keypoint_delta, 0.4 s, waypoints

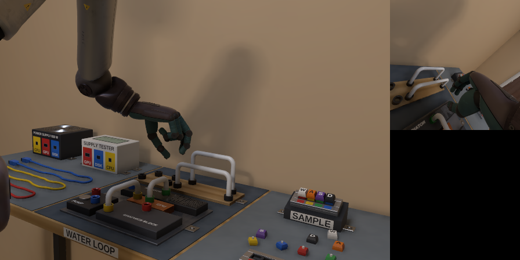R -42 200 850, 34 94 2, 94 -34 7, 21, tips 15 29 125, 24 65 125, 7 65 125, -10 40 66, -22 39 60. Camera 328, 1 17 98, 100 -4 0

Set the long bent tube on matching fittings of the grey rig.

R546499507496499523477502555t500500500i500500500m500499500r500501499l500500500
